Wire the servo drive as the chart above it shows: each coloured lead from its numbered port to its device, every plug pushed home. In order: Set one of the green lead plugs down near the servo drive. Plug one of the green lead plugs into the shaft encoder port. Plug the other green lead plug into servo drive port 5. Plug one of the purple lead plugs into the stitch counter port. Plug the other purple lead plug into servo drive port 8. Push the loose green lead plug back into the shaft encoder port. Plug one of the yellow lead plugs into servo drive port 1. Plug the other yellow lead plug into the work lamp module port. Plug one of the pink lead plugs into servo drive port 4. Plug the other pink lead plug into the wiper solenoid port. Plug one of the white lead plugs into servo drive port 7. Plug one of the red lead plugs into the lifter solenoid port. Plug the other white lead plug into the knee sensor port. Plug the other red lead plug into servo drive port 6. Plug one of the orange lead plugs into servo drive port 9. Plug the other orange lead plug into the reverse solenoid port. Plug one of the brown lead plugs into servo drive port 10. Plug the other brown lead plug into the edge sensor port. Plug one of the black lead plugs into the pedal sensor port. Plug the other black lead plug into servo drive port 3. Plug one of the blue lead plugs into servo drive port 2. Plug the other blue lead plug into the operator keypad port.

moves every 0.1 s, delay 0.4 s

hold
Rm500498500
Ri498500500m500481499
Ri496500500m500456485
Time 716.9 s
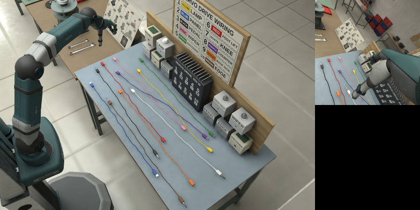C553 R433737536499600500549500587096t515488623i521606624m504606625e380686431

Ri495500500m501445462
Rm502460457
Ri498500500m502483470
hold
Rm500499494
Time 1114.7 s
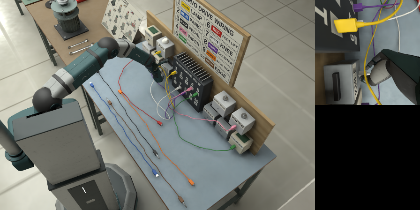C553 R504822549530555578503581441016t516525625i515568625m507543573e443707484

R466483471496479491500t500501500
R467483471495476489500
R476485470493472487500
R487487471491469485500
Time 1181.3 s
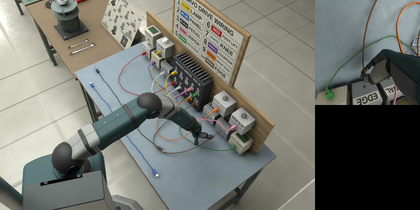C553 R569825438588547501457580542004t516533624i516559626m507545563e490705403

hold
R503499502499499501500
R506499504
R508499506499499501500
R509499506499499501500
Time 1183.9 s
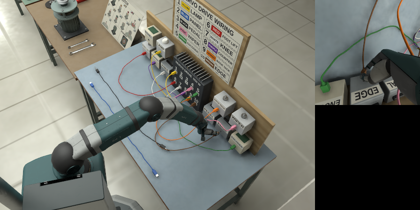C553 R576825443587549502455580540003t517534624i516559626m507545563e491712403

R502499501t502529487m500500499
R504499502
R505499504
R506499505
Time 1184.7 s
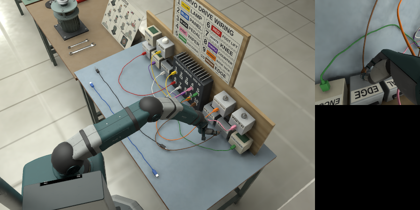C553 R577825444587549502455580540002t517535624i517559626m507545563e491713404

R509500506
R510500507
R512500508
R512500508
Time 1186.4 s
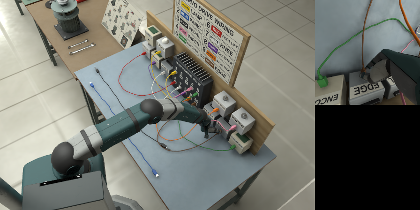C553 R580825447587549502455580540004t520534624i516560626m507545563e491716404

R476484474500502500500m500500506
R469481469500503500500i500499500m499500506
R463480464501504500500i500499500m500500502
R456482464504508500500m500500502
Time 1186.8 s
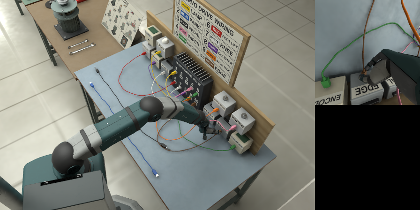C553 R576822442588548501455580540014t518526624i515569625m507543566e490707402

R451485468508512500500i500499500m500500502
R446491475515519500500
R442496480521525500500m500500502
R440499483526527501500
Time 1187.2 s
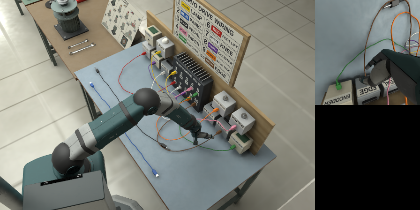C553 R561814429588548498458580543014t516527624i515568625m506544571e486688397

R440500484528526501500
R443505487528524502500
R449509490527521503500
R456515492525518504500
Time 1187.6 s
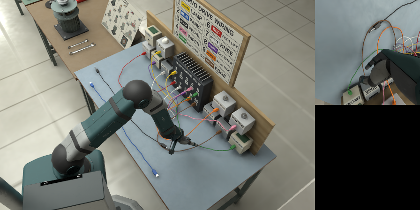C553 R537811418585550484476565572014t516527624i515568625m507543573e479678396

R461518495523515504500
R470518497518511503500
R479514498513507502500
R488509499507504501500
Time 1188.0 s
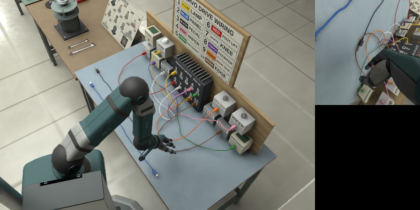C553 R511814412575563479506525597014t516527624i515568625m507543574e480683401

hold
hold
R500500501500500500500
B501500499
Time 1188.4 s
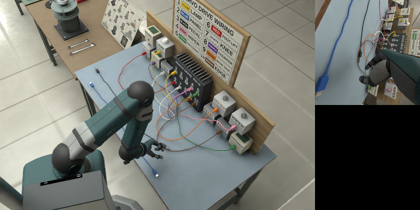C553 R501820411570569484517505598014t516527624i515568625m507543574e484695406

R500500500 B509500496
B524500489
B539499483
B549499478
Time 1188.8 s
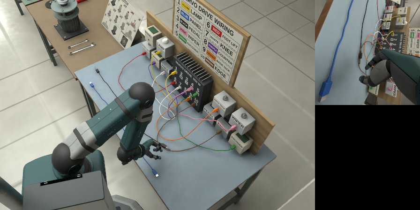C553 R501821411570569484517505598014t516527624i515568625m507543574e484695406

B552499478
B549499479
B540499482
B525500489
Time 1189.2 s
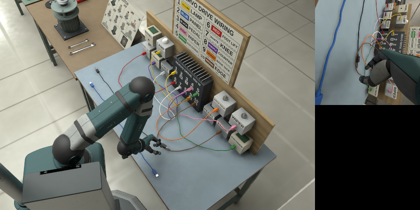C553 R501821425569569480523505597014t516527624i515568625m507543574e484695418

hold
hold
hold
hold
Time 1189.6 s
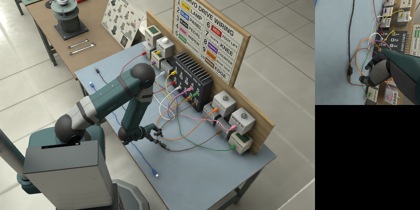C553 R502821435568569477527505596014t516527624i515568625m507543574e484695431

hold
hold
R501503498
R503508499500501500500
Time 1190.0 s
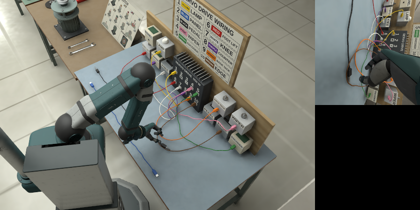C553 R502821435568569477527505596014t516527624i515568625m507543574e484695431

R505513498
R506515497500502500500
R505517497
R504519498500501500500
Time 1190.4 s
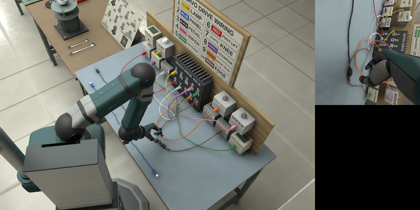C553 R502822434568569477528505596014t516527624i515568625m507543574e485697431

R502518499500501500500
R501515499
R501511499
R500508500
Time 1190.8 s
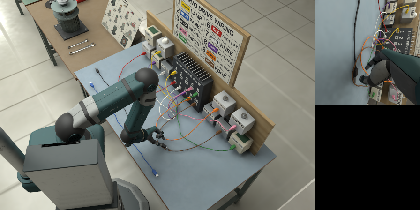C553 R505830433568569475530505595014t516527624i515568625m507543574e488705431

hold
hold
hold
hold
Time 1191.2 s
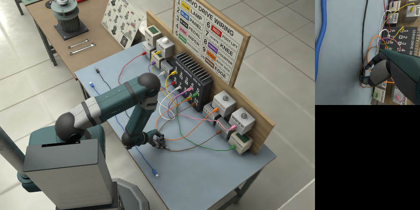C553 R505835433568569475530505595014t516527624i515568625m507543574e489710431

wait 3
R499500501t499503500i500496500
hold
Rt500503500i500495500
Rt500503500i500495500
Rt500503500i500495500
Ri501495500
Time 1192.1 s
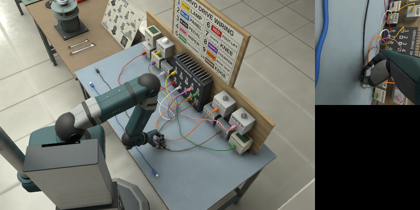C553 R505835433568569475530505595011t515529624i515565625m507543574e489711431

R501500500t500499500i500499500
R503499500t500506499i501493498
R507498499500501500500t501512497i502487496m500500497
R512498499500502500500t502517495i503484494
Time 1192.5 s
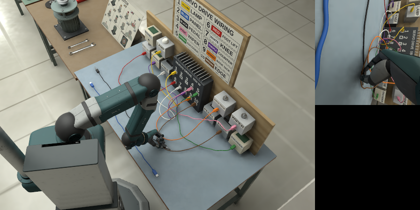C553 R505835433568569475530505595007t515531624i515561626m507543574e489711431

R515499499500502500500m500500497
R516500500500502500500i502485494m500500497
R515501499500502500500m500500497
R511501499m500500497
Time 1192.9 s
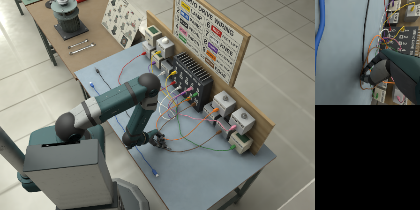C553 R508835433567569474531505595004t515532624i516558625m507544572e489709430

R506502499500501500500
Rm500500497
hold
Rt502516495m500500497
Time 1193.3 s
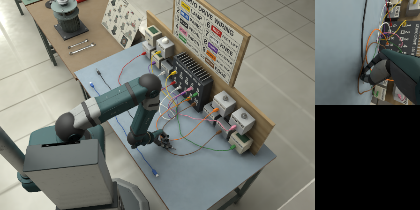C553 R514835432567569472534505594004t515532624i516557625m507544568e490708428

hold
Rt501512496i502489496
Rt501504499i501496499m500500501
Rt500499500i500501500
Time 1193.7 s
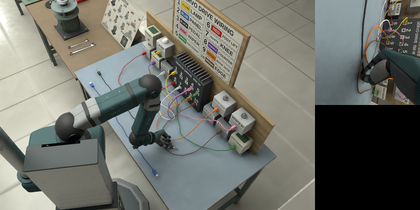C553 R514835432566569472534505594004t515532624i516557625m507544564e490708428

Rt500497500i499503500
Rt500497500i499503500
hold
Rt501500500i500503500m500500502
Ri500503500m500499505
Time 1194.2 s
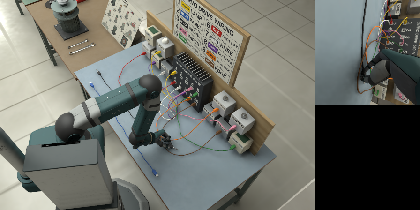C553 R514835432566569472534505594007t514529624i516559625m507544565e490708428

hold
R501498500m499500505
R500494500i500501500
R499489501
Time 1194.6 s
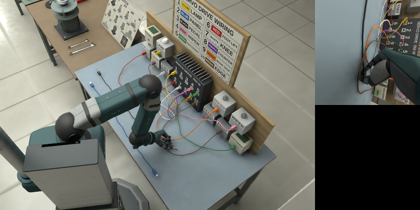C553 R514835432566569472534505594010t515528624i516563625m507543568e490708428

R498485501m500500502
R498483501500499500500m500500502
R497483502
R498489501
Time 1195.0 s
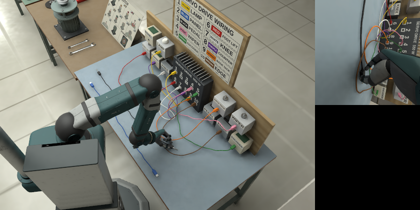C553 R514833432566569472534505594010t515528624i516565625m506543572e490706427

hold
hold
hold
hold
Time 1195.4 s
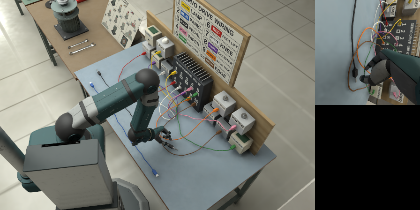C553 R513826433567569473533505594011t515528624i516565625m506543574e488699427

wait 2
R500502500
R501505499500500499500
R501508498499499498500
R501510498499499498500
R501511498
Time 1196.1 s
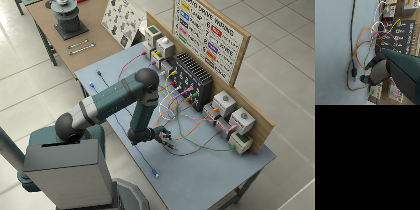C553 R513826433567569473533505594011t515528624i516565625m506543574e488699427

R500512498500500499500
R500511499
R500510500500499499500
R500508500
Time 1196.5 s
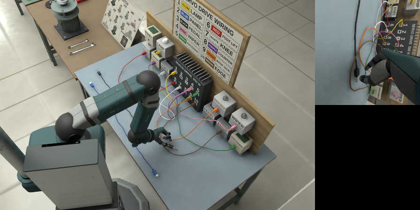C553 R514830432569567472533505594011t515528624i516565625m506543574e490705427

R500505500
R500502500500500500500
hold
hold
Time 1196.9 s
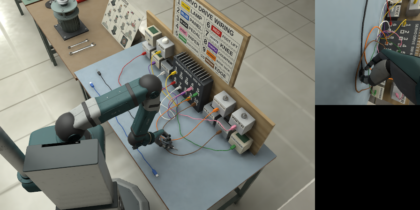C553 R514835432570566472533505594011t515528624i516565625m506543574e491710428

Rt500505500i500496500
hold
Ri500495500
Rt500504500i501495500
Rt500502499i500497499
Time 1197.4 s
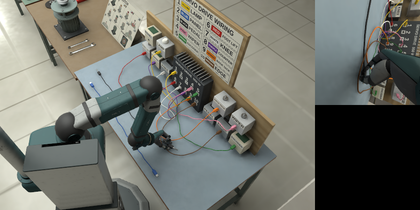C553 R514835432570566472533505594010t515529624i515565625m506543574e491710428

Rt501509497i502491497m500500498
Rt501515496i502485495m500500497
Rt501512497i502489497m500500497
Rt500509497i501491497m500500497
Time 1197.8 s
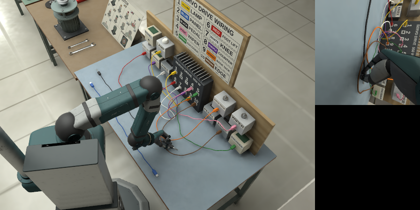C553 R514835432570566473533505594005t515533625i515561626m506543574e491710428

Rt501507498i501493498m500500497
Rm500500497
Rt501507498m500500497
Rm500500497
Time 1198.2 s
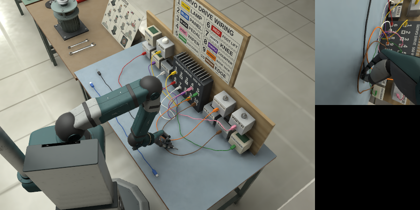C553 R514835432570566472533505594003t515534624i516560625m506544571e491710428

R501495501
R501486504500499500500m500500497
R501477508498497500500
R503472513494494500500
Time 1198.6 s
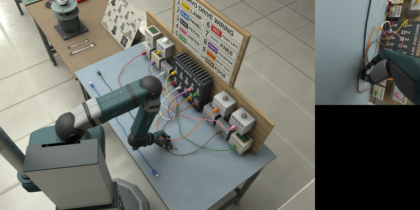C553 R514835432570566472533505594004t515533624i516560625m506544567e491710428

R507474519489489499500
R511480525483483498500
R514487527480480498500t500508498m500501499
R516491525479480498500
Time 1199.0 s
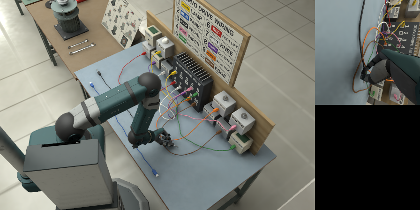C553 R514828434570566473529507595004t515533624i516560625m506544564e487700429

R518496521478480498500t501510497i502491497
R521501517479480499500t502511497i502489497
R523504513479481499500t502513496i502488496
R524506511480481499500t502514495i502486495
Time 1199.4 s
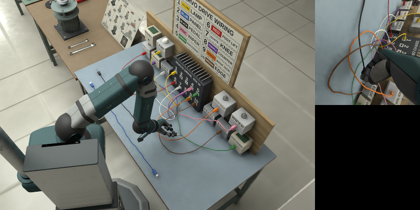C553 R520820445579557477505531595004t515533624i516560625m506544564e481689432

R527507510480480499500t502516495i502485494
R530507511480479499500t502515495
R532507513483481500500
R534506514486484501500
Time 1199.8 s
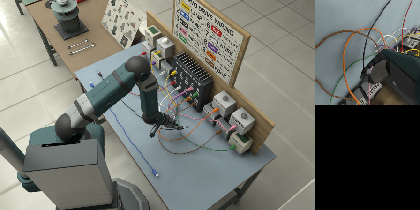C553 R531821452587548486478563575003t515534624i516560625m506545563e480689432

R531504513490488501500
R524503511493492500500
R514502507496495500500
R506500503t501511497i501490497m500500499
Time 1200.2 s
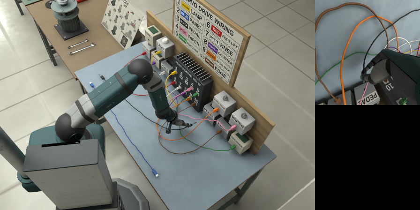C553 R545824458589546499460579547003t515534624i516559625m506545563e483694432

Rt501507498i501494498
hold
Rm500500501
hold
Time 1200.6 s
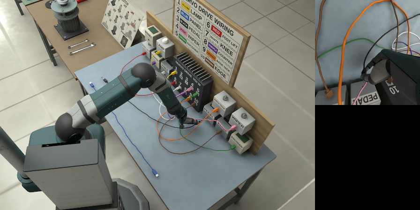C553 R553825461589546503456581538003t515534624i516560625m506545563e484697432

hold
hold
R503501502501500499500
R507501505501500498500
R508501506
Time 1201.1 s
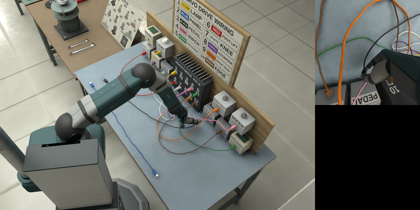C553 R552825461589546503456581538004t515534624i516560625m506545563e484697432

R508500506501500499500
R508500506
R507500505
R505500504
R504500503
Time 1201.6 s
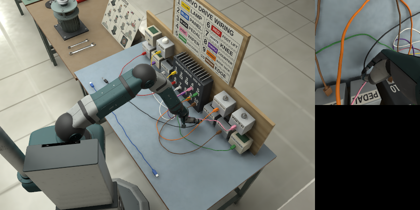C553 R555826463589545503458582539004t515534624i516561625m506545563e485700433

hold
R501500501
hold
hold
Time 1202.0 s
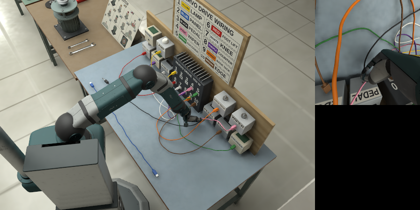C553 R558826465590544504458582540004t515534624i516561625m506545563e485701433

hold
R502499501
R503499502
R502500502
hold
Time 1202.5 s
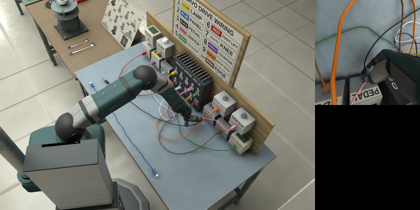C553 R559826465590544504458582540004t515534624i516561625m506545563e485701433

Ri501492498
Rt500509497i501490497
Rt501512497i502488497
Rt501513496i502487496m500500499
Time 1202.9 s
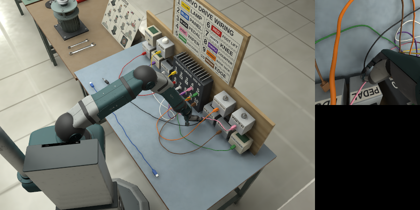C553 R559825466590544504458582540004t516534624i516560625m506545563e486702433

R502500501t501515495i503485495
R503500502t501516495i503484494
R504500503
hold
R503500502
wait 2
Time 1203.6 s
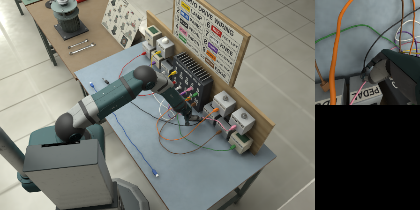C553 R560825466590544504458582540003t516534624i517560625m507545562e486702433

Rt501523491i503477490m500500501
Rt502529487i504471486
Rt502530487
hold
R503500503
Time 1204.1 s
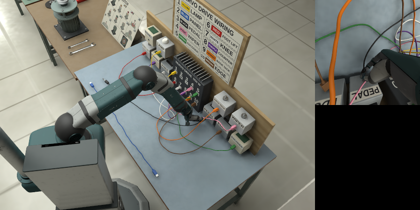C553 R560825466590544504458582540003t516534624i516559625m507545563e486702433

R505500504
R507500505
R508500505
R508501505
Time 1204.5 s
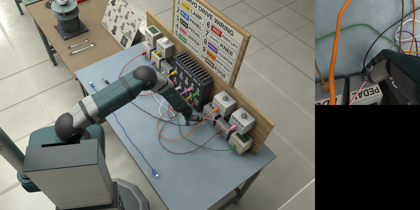C553 R560825466590544504458582540002t517535624i517559625m507545563e486702433

R506500505
R508501506
R509501507
R510500508
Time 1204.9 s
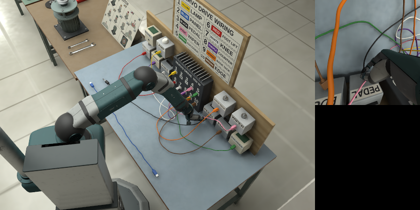C553 R562825467589544503458582540002t517535624i517559625m507545563e486703434

R512500509
R513501509
R513501509
R513501509
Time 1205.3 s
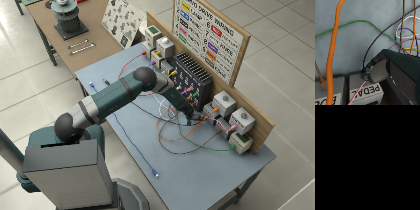C553 R562825468589545503458582539002t519535624i517559625m507545563e486704434

R511501508
hold
hold
hold
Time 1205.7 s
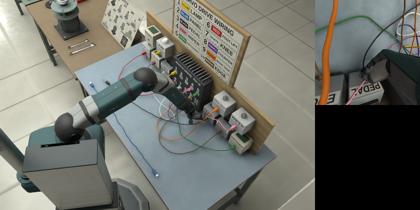C553 R565825469589545504458582539002t520535624i517559625m507545563e486705434

hold
R504501503t498526489i504474488
R499500500t497513495i502487495m500501503
R499500499t495497499i499502499m500497506
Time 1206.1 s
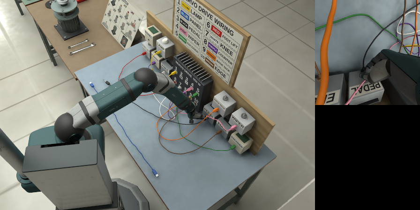C553 R565825469589545503458582539002t520535624i517559625m507545563e486705434

R497499499t496492500i499508500m500499506
R489495498500499500500t496491500i498509500
R480492497i499507501m500500502
R474489495500498500500t499497501i499502501m500500502
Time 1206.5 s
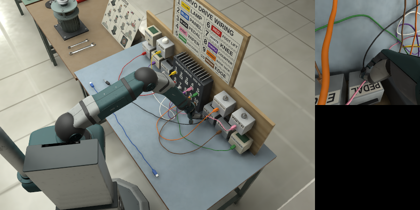C553 R564825469590544504458582540004t519534624i517560625m507544566e486704434

R470485492t500500501i500499500m500500502
R465480487500499500500t500501500m500500502
R461476484m500500502
R457475485502502501500m500500502
